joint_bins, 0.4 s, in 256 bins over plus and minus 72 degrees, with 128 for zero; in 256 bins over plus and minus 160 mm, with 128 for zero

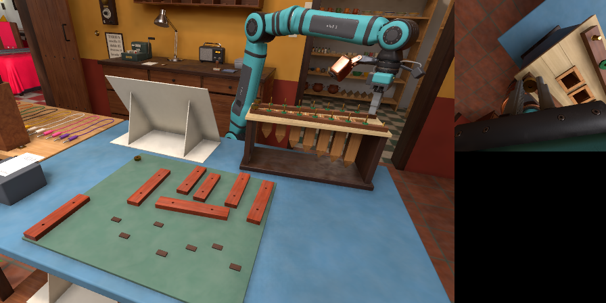R joints -41 4 90 0 85 168, 545 418 1009, 0 0 -100, 80 -60 0, 22. Base. Camera 1351 -55 1248, -88 -1 -47, -3 100 4

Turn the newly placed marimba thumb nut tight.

128 128 128 128 128 128 87 128 128 128
